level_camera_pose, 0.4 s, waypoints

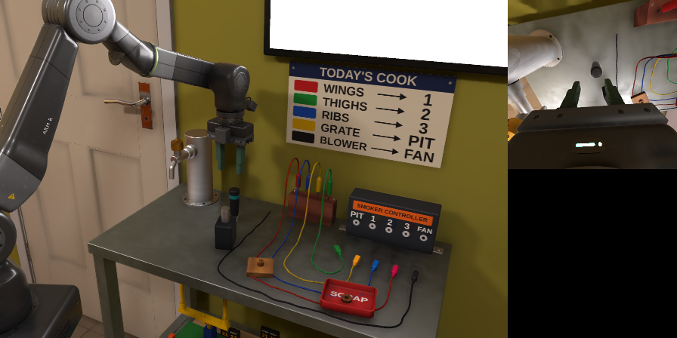R -54 443 1080, -1 100 0, 87 0 -50, 46. Camera 596, 1 38 92, 100 -1 0
R486611520499600500587500450046

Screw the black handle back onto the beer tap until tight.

R489618519500600499595500469046
